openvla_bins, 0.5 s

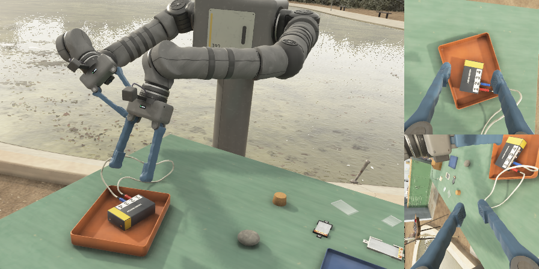R -191 -72 962, 68 72 -17, -71 70 11, 26. L -159 76 801, -30 95 1, -81 -26 53, 82. Camera 533, 6 -92 -39

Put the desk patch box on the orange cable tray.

done
